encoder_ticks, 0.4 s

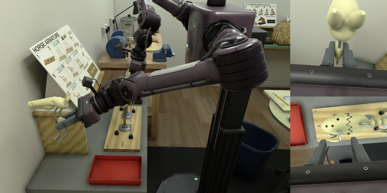R joints 120 10 -110 119 -68 5 21, 396 3 265, 25 -2 -97, -7 -100 0, 48. L joints 121 72 -144 117 -8 -46 -66, 611 352 294, 89 17 -42, 19 -98 0, 14. Torso joints 893. Base. Camera 390 921 705, -6 -87 -49, -100 6 2
3417,2160,794,3396,1271,2110,2285,48,3426,2871,410,3377,1957,1524,1294,14,893,0,0,2048

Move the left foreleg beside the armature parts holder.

3407,2165,777,3404,1288,2077,2258,22,3426,2871,410,3377,1957,1523,1294,0,893,0,0,2048
